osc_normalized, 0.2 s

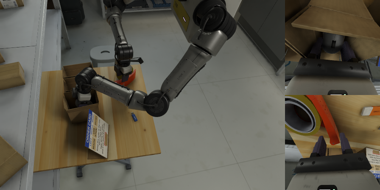R 371 50 198, 7 3 -100, -37 93 1, 42. L 601 205 218, 29 3 -96, -11 99 0, 54. Base. Camera 485 826 1079, -18 -57 -80, -98 21 7

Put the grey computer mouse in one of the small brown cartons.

[0.000, 0.000, 0.000, 0.000, 0.000, 0.000, 0.11, 0.001, -0.003, -0.001, 0.000, 0.000, 0.000, -0.47, 0.000, 0.000, 0.000]
